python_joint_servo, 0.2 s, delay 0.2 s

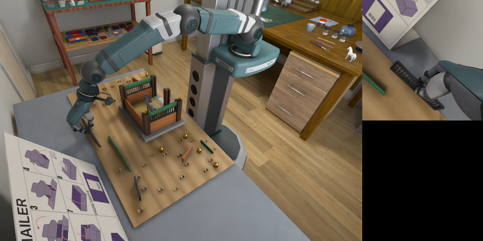R joints 94 70 45 38 -9, 21 -744 46, -8 17 -98, 6 -98 -18, 0, tips 16 38 124, 24 53 126, 7 54 126. Torso joints 607. Base. Camera 651 -785 653, -56 43 -70, 56 83 6
arm.servo_j([1.636, 1.229, 0.783, 0.655, -0.159])
arm.gripper.move(0.000)
arm.move_thumb(0.016, 0.038, 0.124)
arm.move_index(0.024, 0.053, 0.126)
arm.move_middle(0.007, 0.054, 0.126)
torso.move(0.607)
base.move(0.000, 0.000, 0.000)

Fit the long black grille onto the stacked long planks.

arm.servo_j([1.632, 0.887, 1.274, 0.435, -0.142])
arm.move_thumb(0.018, 0.057, 0.117)
arm.move_index(0.021, 0.043, 0.121)
arm.move_middle(0.006, 0.044, 0.120)
